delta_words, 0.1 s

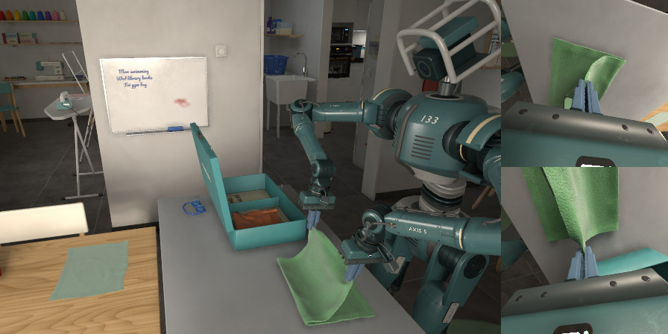R 209 631 1070, -12 99 -4, -96 -12 -26, 4. L 275 634 809, -17 96 20, -96 -12 -26, 3. Base. Camera 1550, 0 36 93, 100 0 0

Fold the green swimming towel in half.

R right 12 down 12 away 3 tipleft 1 close 2 L right 12 down 12 away 3 tipnear 1 tipleft 1 close 1 B500500500
